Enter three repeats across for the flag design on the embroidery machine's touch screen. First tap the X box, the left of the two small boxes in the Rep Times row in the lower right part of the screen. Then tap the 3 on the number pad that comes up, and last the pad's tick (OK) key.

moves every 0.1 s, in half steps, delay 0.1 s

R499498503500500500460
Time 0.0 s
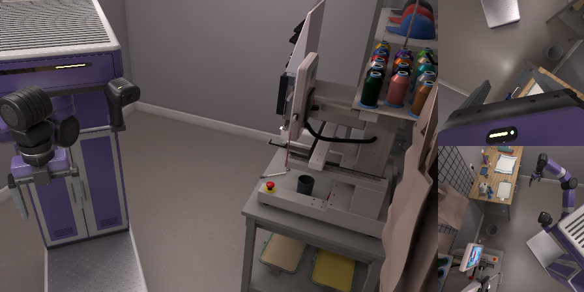C533 R407657419500600500593500536110e344627460

R510504507500502496460
R526514515504504489460
R544526526506504484460
R562534536507506477460
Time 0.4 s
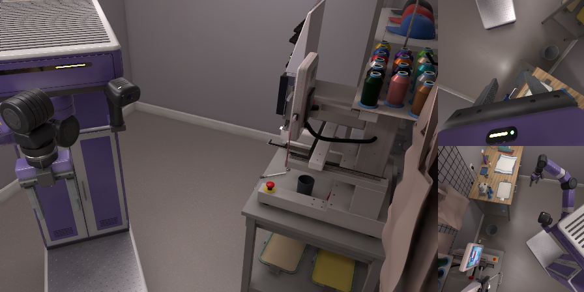C533 R411659421505600502594494534059e343629460

R572538545509510472460e482542484
R582536552511510469471e483542486
R587532558513510470500e489546485
R586528563513510470500e493550484
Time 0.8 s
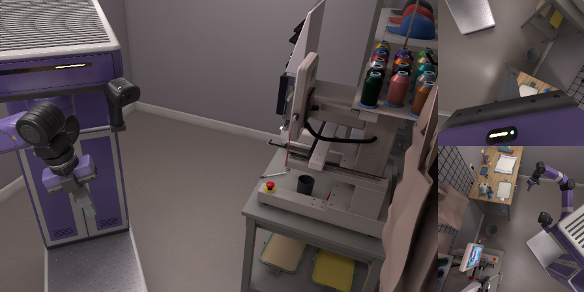C533 R428668431526596508593473527000e340638456

R587524564511510471500e498546486
R586518567512510473500e505540487
R587514569512510473500e510538487
R585510570512510473500e512536488
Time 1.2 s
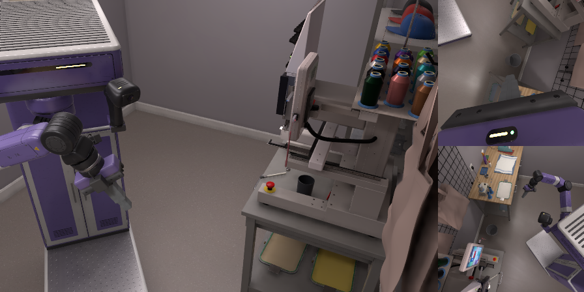C533 R447674445545588513587453516000e340647453

R583508570513510475500e515534489
R581504571514510477500e519530489
R582500573512510477500e526522491
R580498574512510477500e529520492
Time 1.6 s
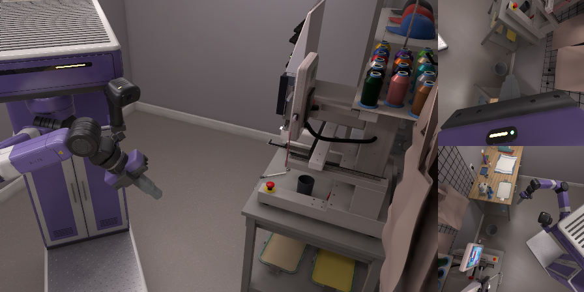C533 R465676460561577517578437504000e344654451

R579496575513510479500e534518492
R579494575513510479500e539510494
R579492575513510479500e541506495
R577490576513510479500e547500497
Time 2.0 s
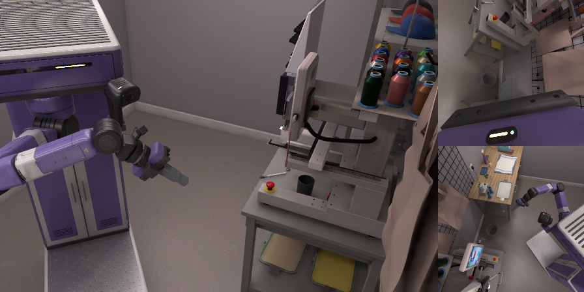C533 R483675476574565518567426492000e352657449

R575488576513508481500e554500498
R573486577513508481500e562498501
R573486577513510481500e567500503
R571484578513510481500e575506506
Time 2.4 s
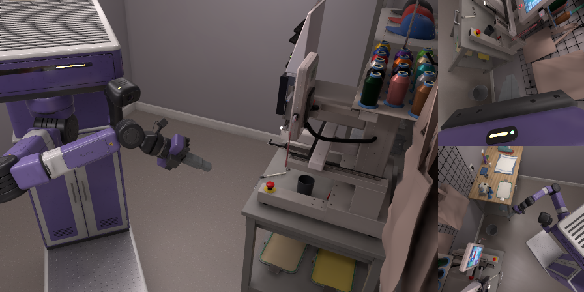C533 R500673493583552519555419480000e364656449

R571484578514510483500e582518508
R569482579514510483500e591530513
R567480578514508483500e602566519
R567478578514508483500e615606528
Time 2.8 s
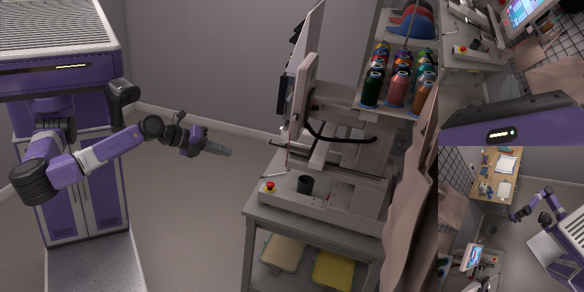C533 R516670510590539518543416468000e382660451

R567478578517510484500e624624548
R565478579517510484500e622624569
R564478577517510484500e617612588
R563478579517510484500e609602603
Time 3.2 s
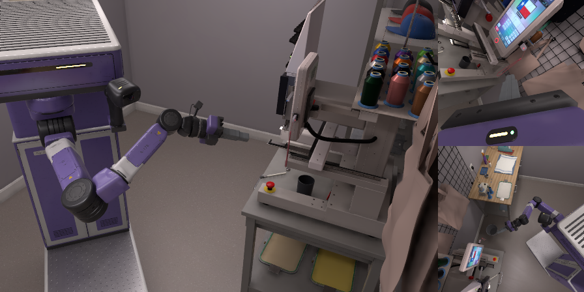C533 R531666527595526516531416455000e408684461

R561478580517510484500e597598617
R559476579519510483500e585592629
R557476580521512484500e574580638
R558476582521512484500e563566645
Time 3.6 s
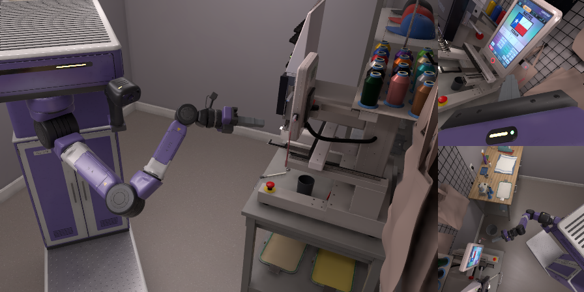C533 R545661545598514512518421441000e430705486

R552478578521510484500e548552639
R543480568520510485500e531542626
R533482555516508486500e521530607
R526484543512506488500e512522587
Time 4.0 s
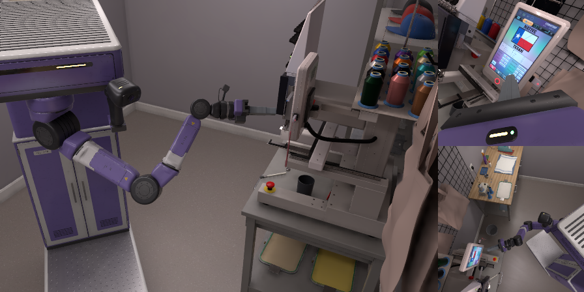C533 R556658561600503506506431428000e441716515

R517486530511504491500e506514563
R509490520508504494500e501510543
R502494510e499508529
Re498508521
